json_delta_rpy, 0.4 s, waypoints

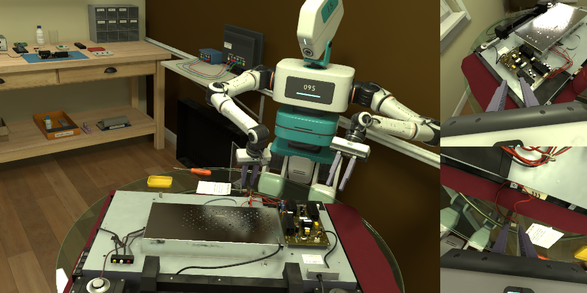R 447 -150 71, -28 -16 -95, 52 -85 -1, 27. L 543 191 195, 65 -16 -74, -24 -97 0, 35. Base. Camera 1865 216 888, -86 -30 -42, -36 93 6

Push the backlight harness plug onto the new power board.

{"right": {"position": {"x": -1.5, "y": -2.4, "z": -5.5}, "rotation": {"roll": -0.5, "pitch": 0.6, "yaw": -0.7}}, "left": {"position": {"x": -0.1, "y": -0.1, "z": 0.1}}}
